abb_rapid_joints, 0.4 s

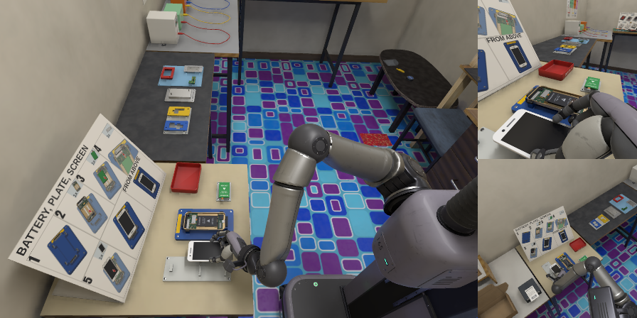R joints 118 4 44 103 71 86 23, 541 -49 56, 73 1 -69, 1 -100 -1, 27, tips 13 13 105, 13 67 105, 5 38 53, -8 36 47. Torso joints 727. Base. Camera 507 259 802, -4 -65 -76, -100 2 4
MoveAbsJ [118.3,4.2,44.2,103.4,71.1,85.7,23.1], vmax, fine, tool0;
g_MoveTo 27.1;
Set_thumb [13.3,12.5,104.9];
Set_index [13.0,66.6,105.3];
Set_middle [5.3,37.8,53.1];
Set_ring [-8.4,35.8,47.0];
Set_torso [726.7];
Set_base [0.0,0.0,0.0];

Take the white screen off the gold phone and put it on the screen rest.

MoveAbsJ [113.0,-2.1,45.5,97.8,72.9,87.2,24.8], vmax, fine, tool0;
g_MoveTo 11.8;
Set_thumb [13.9,26.6,102.8];
Set_index [14.0,53.6,103.5];
Set_middle [5.3,37.8,53.0];
Set_ring [-8.3,35.9,46.9];
